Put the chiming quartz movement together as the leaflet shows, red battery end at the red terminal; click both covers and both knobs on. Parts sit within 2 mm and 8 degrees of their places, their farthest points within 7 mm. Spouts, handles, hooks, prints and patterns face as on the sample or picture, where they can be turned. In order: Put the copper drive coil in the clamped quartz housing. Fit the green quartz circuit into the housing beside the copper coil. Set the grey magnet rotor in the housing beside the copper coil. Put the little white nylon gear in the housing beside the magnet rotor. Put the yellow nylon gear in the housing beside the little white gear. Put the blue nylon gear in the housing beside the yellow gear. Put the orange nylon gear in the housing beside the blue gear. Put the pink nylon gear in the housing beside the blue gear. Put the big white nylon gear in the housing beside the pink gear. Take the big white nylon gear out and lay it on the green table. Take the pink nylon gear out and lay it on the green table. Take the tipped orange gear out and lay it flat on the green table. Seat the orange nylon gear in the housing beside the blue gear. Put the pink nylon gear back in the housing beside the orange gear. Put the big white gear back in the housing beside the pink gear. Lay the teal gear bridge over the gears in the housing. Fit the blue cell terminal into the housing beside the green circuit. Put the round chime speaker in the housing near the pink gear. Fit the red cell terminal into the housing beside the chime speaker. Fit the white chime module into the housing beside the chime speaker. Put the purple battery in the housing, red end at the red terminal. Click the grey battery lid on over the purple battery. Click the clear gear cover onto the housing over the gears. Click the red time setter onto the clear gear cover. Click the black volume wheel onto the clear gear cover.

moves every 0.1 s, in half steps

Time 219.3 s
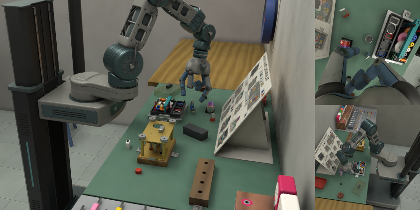C524 R540646596489598487424500565067t500461661i477500598m500547660r479500624e497541573

Rt500521497m500489501
Rt500517497m500489500
Rm500488499
Rm500487498
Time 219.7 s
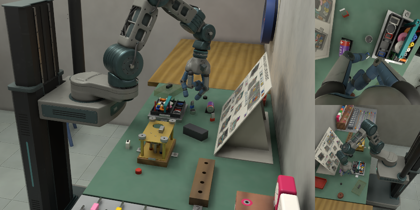C524 R540646596489598487424500565032t500483658i477500598m500534661r479500624e497541573

Rm500487498
Rm500488497
Rm500492498
hold
